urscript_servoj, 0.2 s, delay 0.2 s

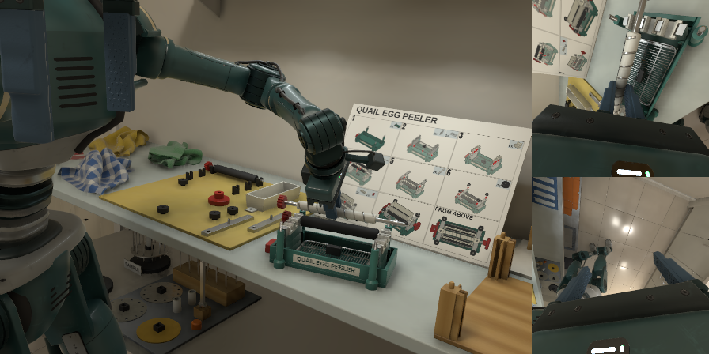R joints 12 116 13 117 -55 99 -150, 304 -373 1243, 0 0 -100, 0 -100 0, 110. L joints 73 36 -89 100 52 -111 47, 474 247 968, 14 56 -82, -21 -79 -58, 17. Torso joints 476. Base. Camera 481 -707 1304, -14 95 -28, 99 16 4
servoj([0.2050, 2.0244, 0.2293, 2.0407, -0.9663, 1.7345, -2.6156]) # right
rq_move(0) # right
servoj([1.2729, 0.6202, -1.5477, 1.7492, 0.9040, -1.9420, 0.8242]) # left
rq_move(216) # left
set_torso([0.476])
set_base([0.000, 0.000, 0.0000])

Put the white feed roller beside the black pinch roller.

servoj([0.2060, 2.0238, 0.2292, 2.0406, -0.9655, 1.7349, -2.6154]) # right
servoj([1.3102, 0.6005, -1.6290, 1.7239, 0.9284, -1.8859, 0.8594]) # left
rq_move(255) # left
set_base([0.000, 0.000, -0.0002])
